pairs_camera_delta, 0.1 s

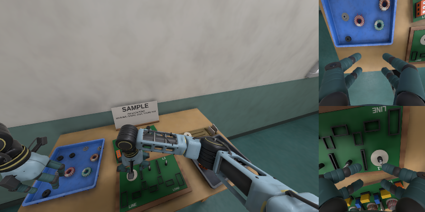R -112 288 499, -1 81 58, -98 10 -15, 35, tips 19 -25 110, 19 25 110, -19 25 109, -19 -25 109. L -372 252 354, 0 81 58, 98 -11 15, 44, tips 19 30 131, 19 -30 131, -19 -30 131, -19 31 131. Base. Camera 587, 0 -81 -58

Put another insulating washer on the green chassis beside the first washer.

R: position x=+46 y=-21 z=+28 rotation rx=-0.1 ry=+12.6 rz=+9.0 grip=+1 thumb thumb_x=+0 thumb_y=+0 thumb_z=+0 index index_x=+0 index_y=+0 index_z=-1 middle middle_x=+0 middle_y=+0 middle_z=+0 ring ring_x=+0 ring_y=+0 ring_z=+0 | L: position x=+0 y=+0 z=+0 rotation rx=+0.1 ry=-0.1 rz=+0.1 grip=+1 thumb thumb_x=+0 thumb_y=+0 thumb_z=+0 index index_x=+0 index_y=+1 index_z=+0 middle middle_x=+0 middle_y=+1 middle_z=+0 ring ring_x=+0 ring_y=+0 ring_z=+0 | base forward=+0 left=+0 turn_left=+0.0
